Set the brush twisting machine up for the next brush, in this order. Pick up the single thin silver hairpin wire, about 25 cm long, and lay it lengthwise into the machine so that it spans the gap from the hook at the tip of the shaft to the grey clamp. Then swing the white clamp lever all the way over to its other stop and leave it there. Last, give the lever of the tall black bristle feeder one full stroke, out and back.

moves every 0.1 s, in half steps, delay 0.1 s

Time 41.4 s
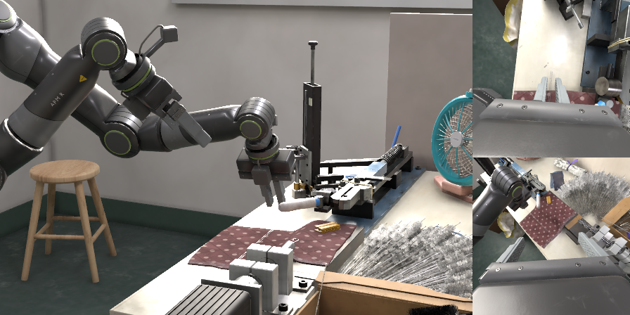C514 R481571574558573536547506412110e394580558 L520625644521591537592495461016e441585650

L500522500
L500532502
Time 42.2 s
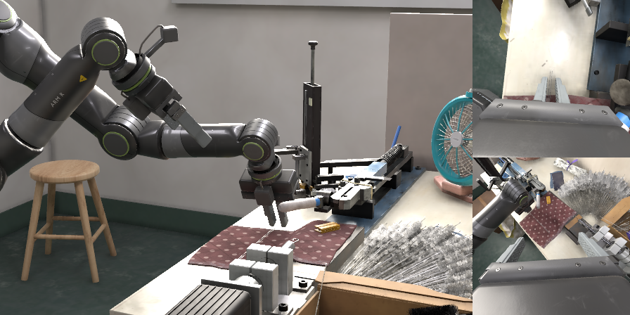C514 R481571574558573536547506412110e394580558 L521636644521591537592495461016e441586648

L498500498
L498498498
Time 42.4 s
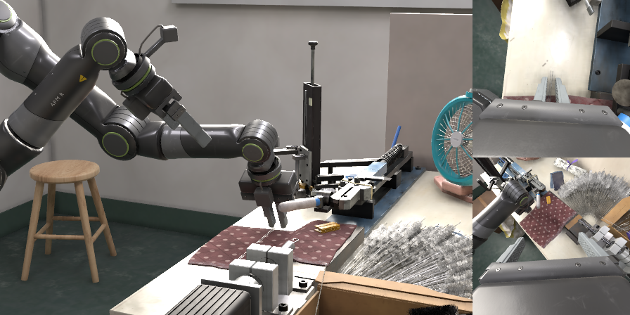C514 R481571574558573536547506412110e394580558 L521636644521591537592495461016e440586648

hold
L496498498500500500484
hold
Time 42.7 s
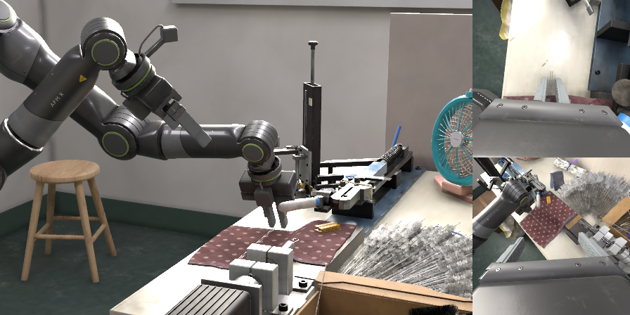C514 R481571574558573536547506412110e394580558 L521636644521591537592495461016e440586648

hold
hold
hold
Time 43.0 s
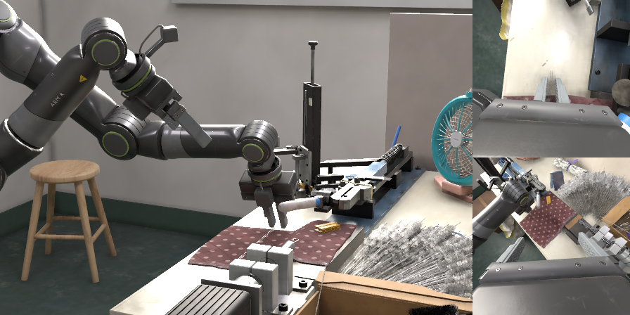C514 R481571574558573536547506412110e394580558 L521636644521591537592495461014e440586648

hold
hold
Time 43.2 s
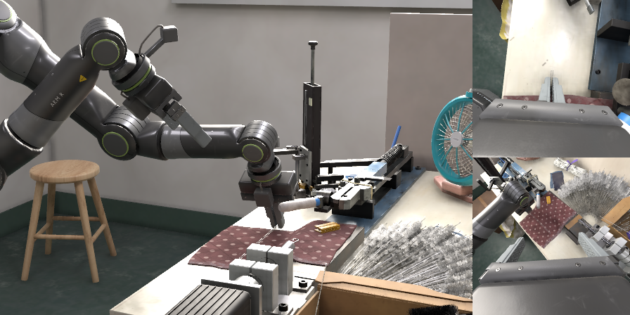C514 R481571574558573536547506412110e394580558 L521636644521591537592495461004e440586648

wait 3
L496496500
hold
L496496500
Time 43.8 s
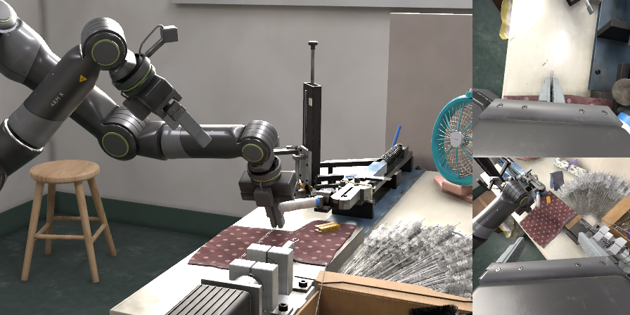C514 R481571574558573536547506412110e394580558 L521636644521591537592495461004e440586648

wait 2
L496476500
L498452500500500498500
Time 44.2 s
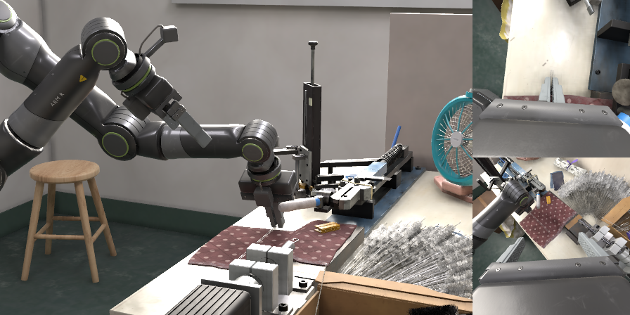C514 R481571574558573536547506412110e394580558 L521636644521591537592495461004e440586648

L498434500497500488500
L498426500491500477500
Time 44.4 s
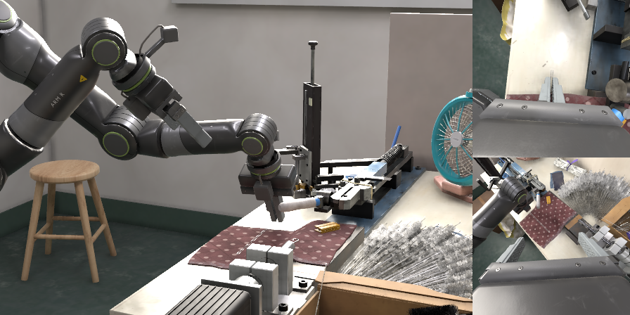C514 R481571574558573536547506412110e394580558 L521631644521591537592494461004e440586649

L496420500489500471500
L498418496487500471500
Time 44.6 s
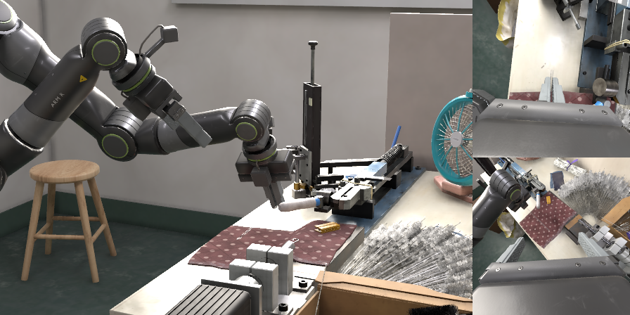C514 R481571574558573536547506412110e394580558 L521623644529589534591485462004e439588653

L511430487489500473500
L525448471491502475500
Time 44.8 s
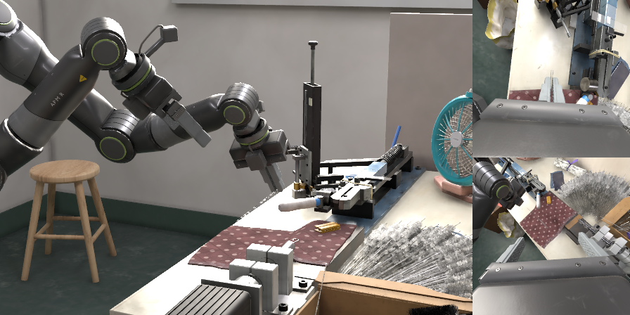C514 R481571574558573536547506412110e394580558 L521614644539587529589473463004e437589658

L543470451494504481500
L557488435494506487500
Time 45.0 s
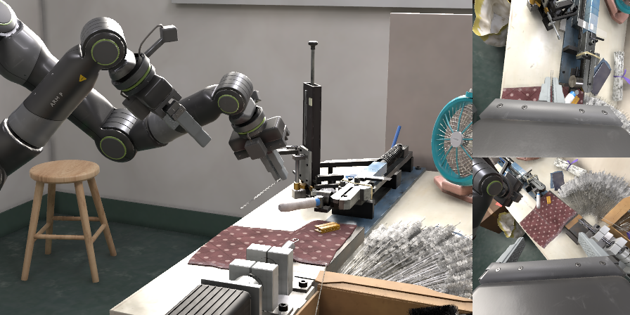C514 R481571574558573536547506412110e394580558 L524609641547584526585463463004e437589658

L562498430497506488500
L561502435499506488500
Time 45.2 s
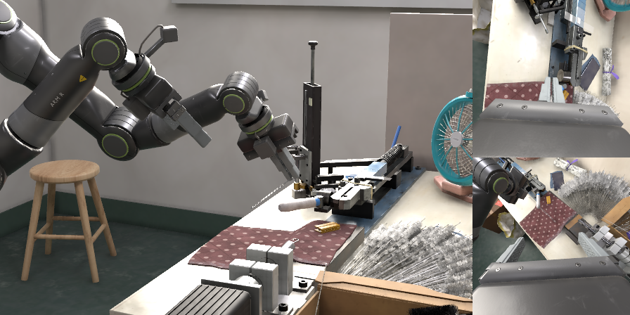C514 R481571574558573536547506412110e394580558 L531608634552582524583458462004e440586652

L554508447499504490500
L548512460
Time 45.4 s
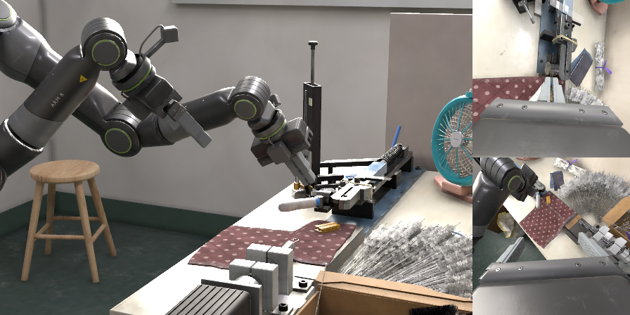C514 R481571574558573536547506412110e394580558 L538608627556580522580455461004e443582645

L545516471
L538516478
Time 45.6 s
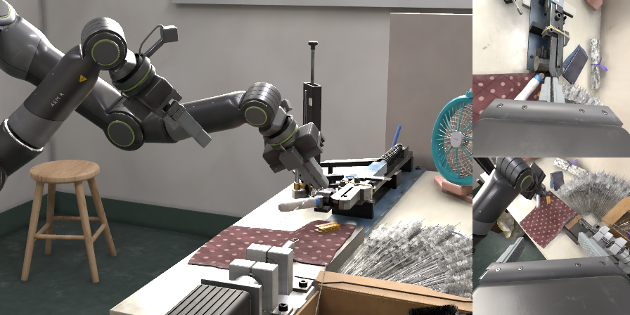C514 R481571574558573536547506412110e394580558 L544610623557579522579453461004e446577640

L519510488
hold
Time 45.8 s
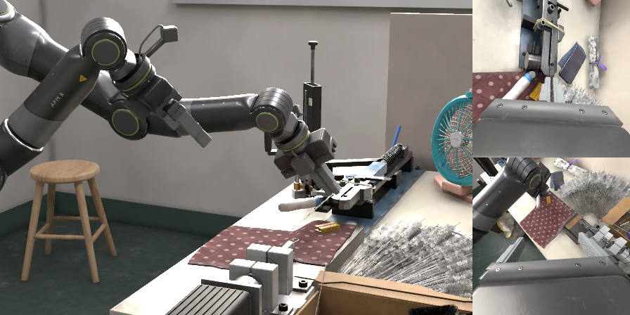C514 R481571574558573536547506412110e394580558 L549612620557579521579453461004e449571635

hold
hold
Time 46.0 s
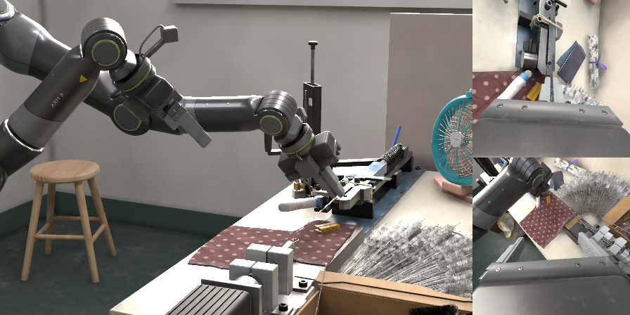C514 R481571574558573536547506412110e394580558 L550612619558579521579453461004e449570635

hold
hold
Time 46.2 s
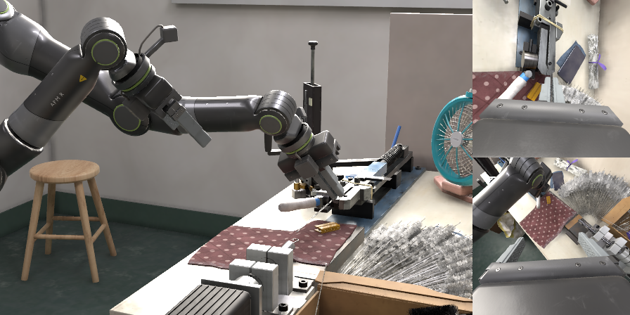C514 R481571574558573536547506412110e394580558 L550613620558579521579453461004e449570635

L496502498
L494508501
L494508501
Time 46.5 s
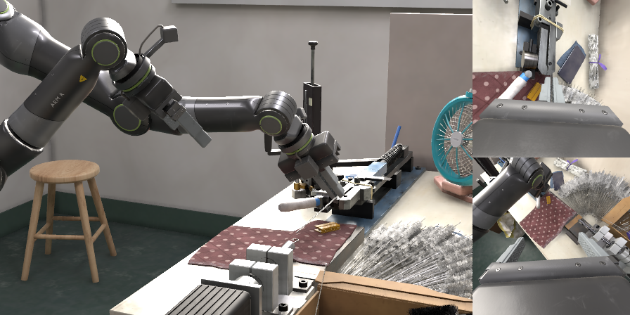C514 R481571574558573536547506412110e394580558 L550613620557579521579453461004e449569634

L494506501
L494502499
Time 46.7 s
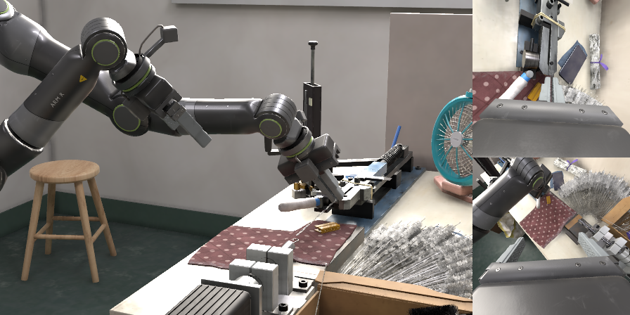C514 R481571574558573536547506412110e394580558 L550614620557579521579453461004e449570634

L494502499
L494500501
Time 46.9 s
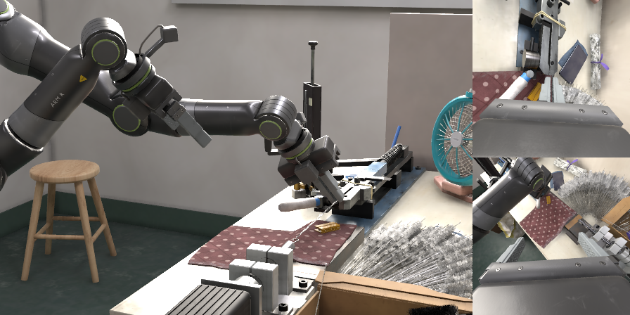C514 R481571574558573536547506412110e394580558 L549615620558579521579453461004e449570634

hold
hold
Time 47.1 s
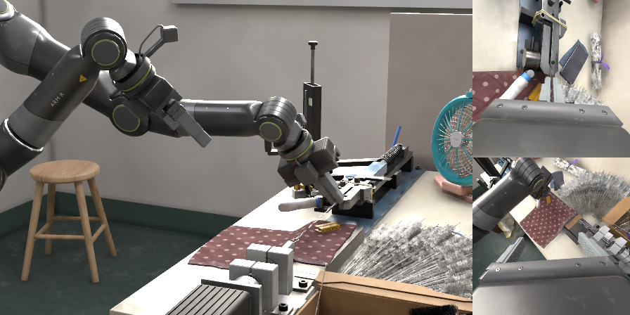C514 R481571574558573536547506412110e394580558 L549616619558579521579453461004e449570634

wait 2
L494494501
hold
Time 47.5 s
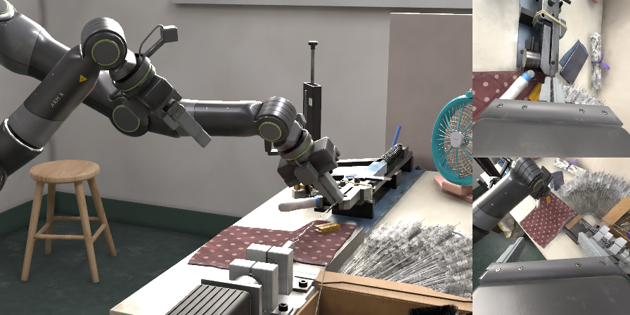C514 R481571574558573536547506412110e394580558 L549616620557579521579453461004e449570634

hold
hold
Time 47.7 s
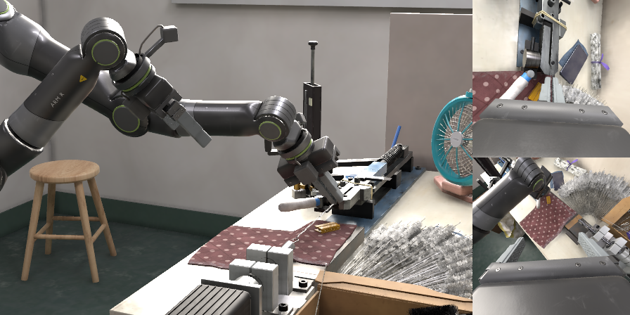C514 R481571574558573536547506412110e394580558 L549615620557579521579453461004e449570634

L494498499
hold
L494498499
hold
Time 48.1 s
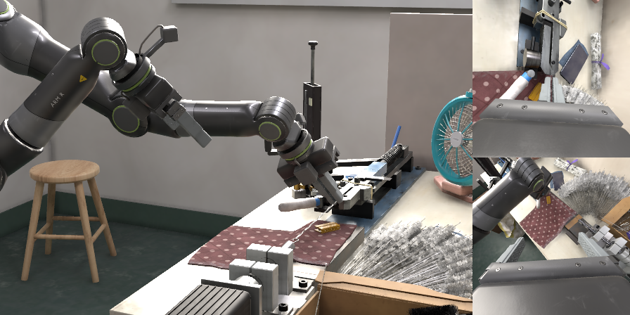C514 R481571574558573536547506412110e394580558 L549616619558579521579453461004e449570634

hold
L494496501500500500512
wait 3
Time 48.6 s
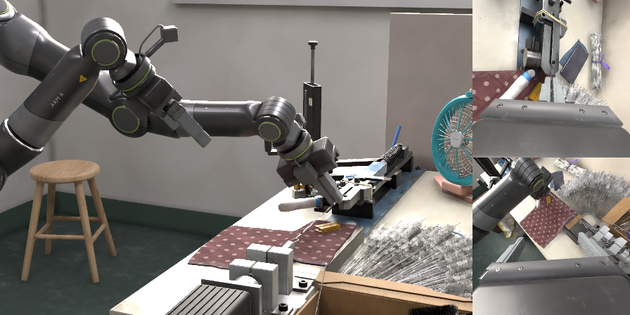C514 R481571574558573536547506412110e394580558 L549616619557579521579453461004e448571634

hold
hold
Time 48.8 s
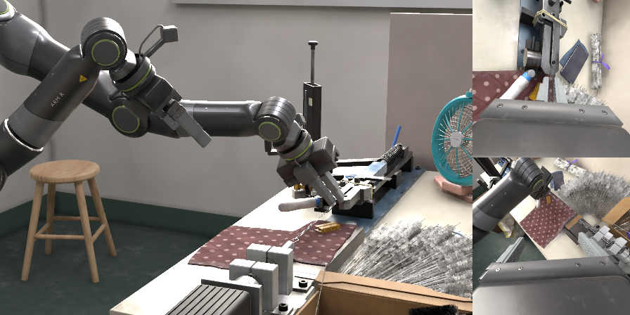C514 R481571574558573536547506412110e394580558 L549616619557579521579453461016e448571634

L496494500
L496476500
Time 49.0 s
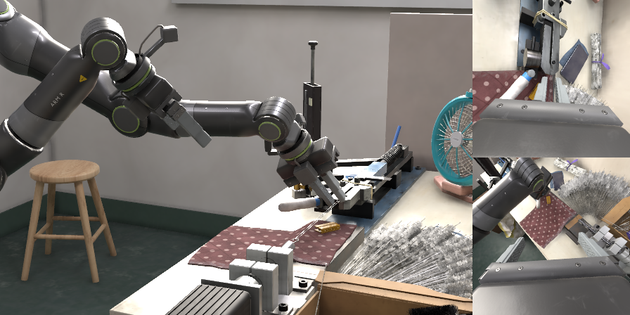C514 R481571574558573536547506412110e394580558 L549616620557579521579453461016e448571634

L496456500
L496446500
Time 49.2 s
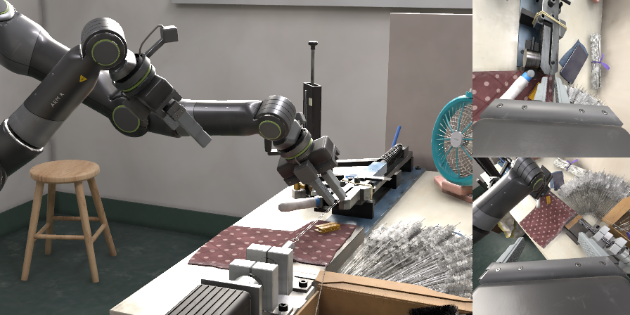C514 R481571574558573536547506412110e394580558 L549614620557579521579453461016e449570635

L496450500
L496468500
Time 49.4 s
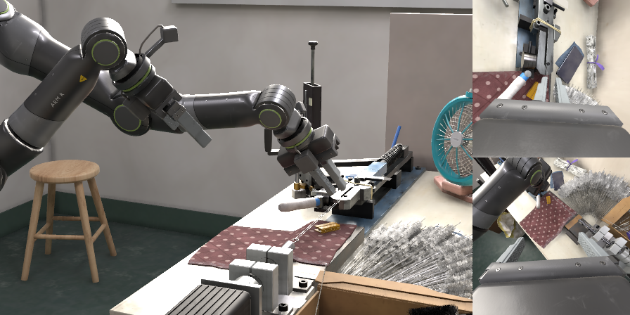C514 R481571574558573536547506412110e394580558 L549608620557579521579453461016e449570635

hold
hold
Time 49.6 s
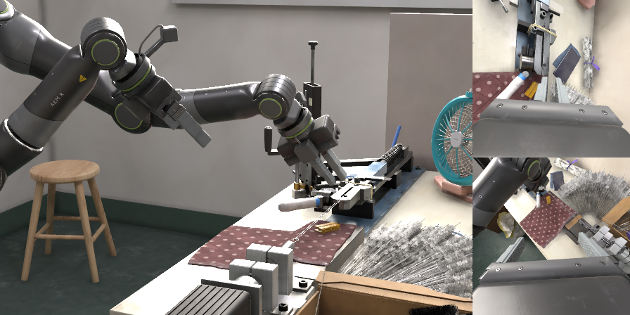C514 R481571574558573536547506412110e394580558 L549605620558579521579453461016e450569636

L496498498
L492498499500502500531
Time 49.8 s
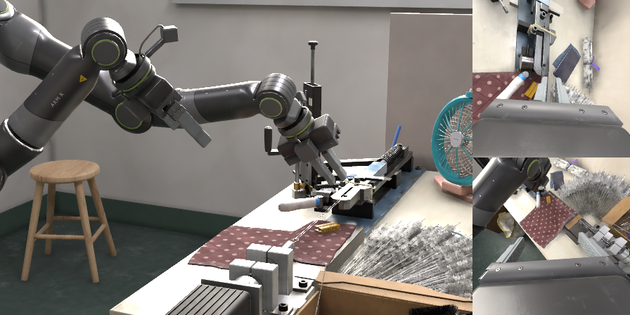C514 R481571574558573536547506412110e394580558 L549605620557579521579453461016e450569636

L478502501507510507500
L462506502516518514500
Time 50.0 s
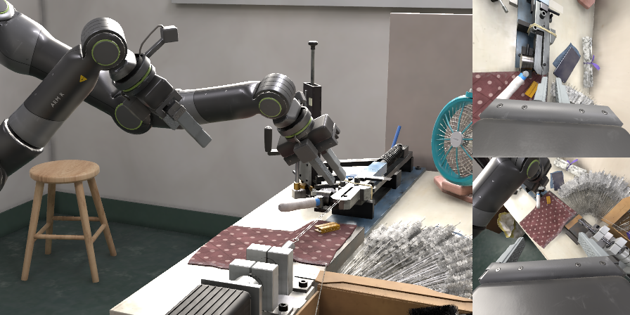C514 R481571574558573536547506412110e394580558 L548605620557579521579454459016e449569636

L456506503520522516500
L454508503520524518500
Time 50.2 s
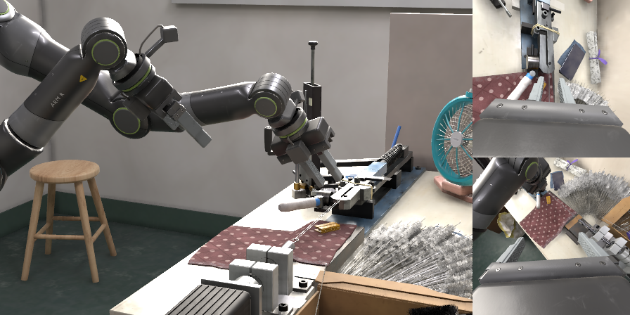C514 R481571574558573536547506412110e394580558 L544606620554581522578462450036e448572637

L456506503520524518500
L456506503520522518500
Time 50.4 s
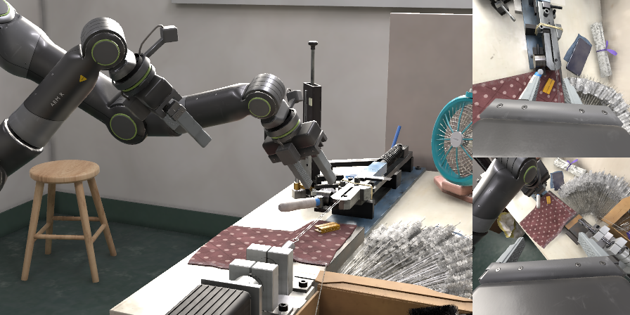C514 R481571574558573536547506412110e394580558 L540607620550583523575472440047e447575637

L456506503518522518500
L456508503518522518500
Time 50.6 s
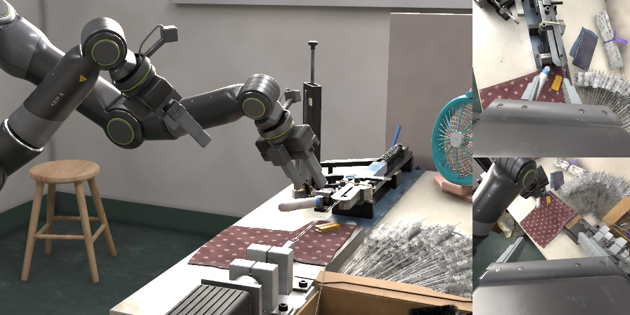C514 R481571574558573536547506412110e394580558 L535608621547585526571481432047e445577638

L460512505520522518500
L464516504518520516500
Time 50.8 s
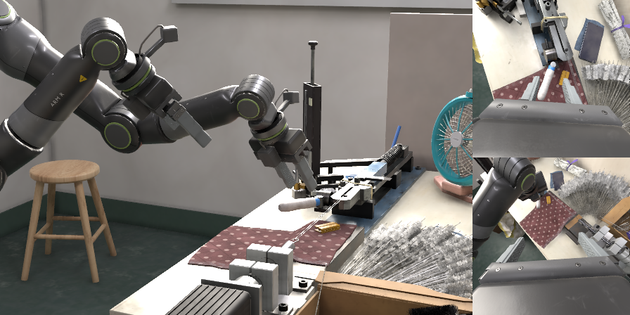C514 R481571574558573536547506412110e394580558 L531609621543586528566491425047e444579638

L474524501511512509500
L484532500
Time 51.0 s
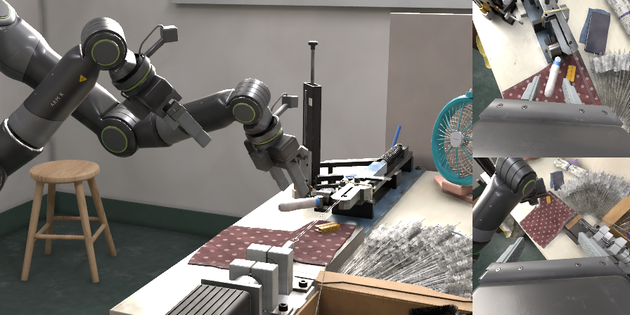C514 R481571574558573536547506412110e394580558 L528611621541586530560499420047e442581638

L492540501
L496540502500502500500
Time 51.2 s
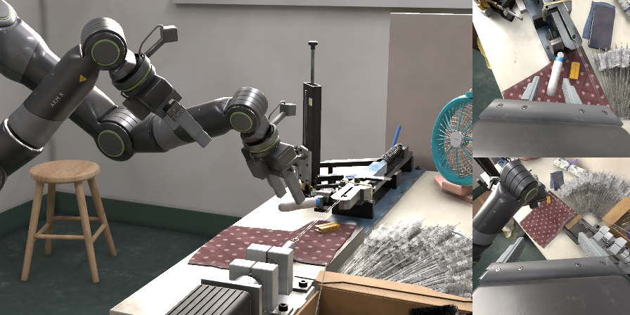C514 R481571574558573536547506412110e394580558 L526615621540586530560500420047e441584638

L491524511500510500500
L488504521500520500500
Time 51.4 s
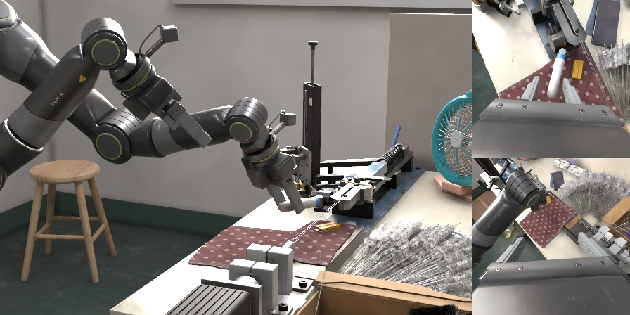C514 R481571574558573536547506412110e394580558 L526620622540587530559501419047e440585638

L491496527500526500500
L493496529500530500500
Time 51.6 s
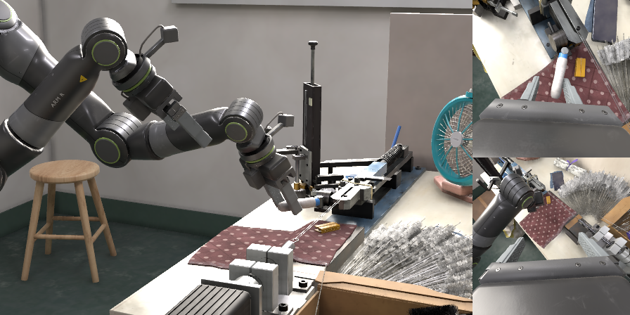C514 R481571574558573536547506412110e394580558 L525620624543587526551500414048e438588641

L496496531500532500500
L499498528500532500500
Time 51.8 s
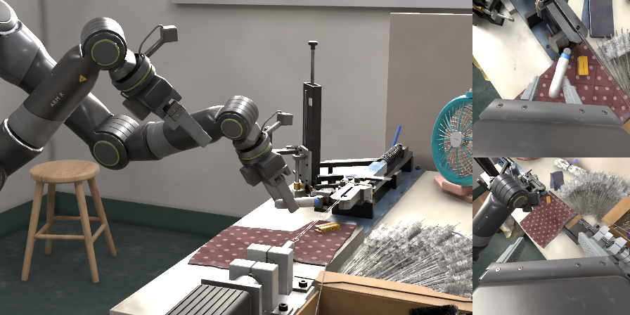C514 R481571574558573536547506412110e394580558 L525620627546587520540500408047e436590646

L503498526500532498500
L503498526500530498500
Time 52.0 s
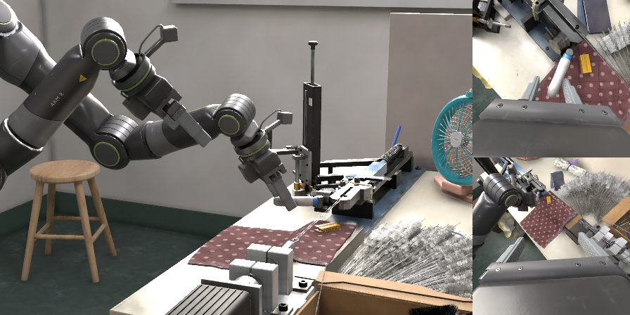C514 R481571574558573536547506412110e394580558 L525620630548587514529500404047e435592652

L505496524500526500500
L507496521500524500500
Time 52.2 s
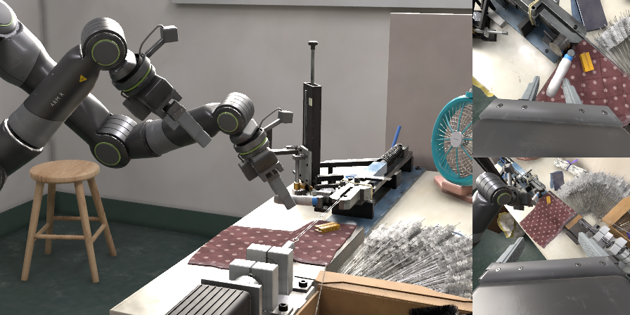C514 R481571574558573536547506412110e394580558 L526620633549587509518500402047e434592657

L506496517500520500500
L506496515502516498500
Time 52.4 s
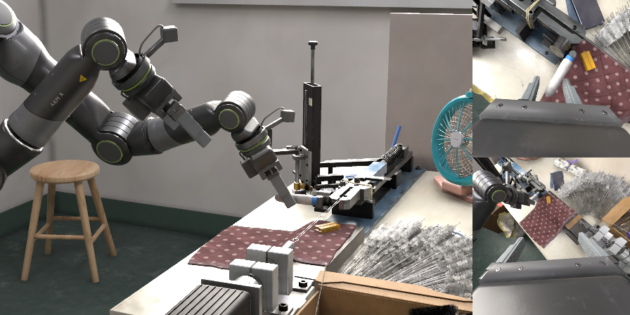C514 R481571574558573536547506412110e394580558 L527620635550587504509500400047e435592661

L503496510
L498496504500502500500
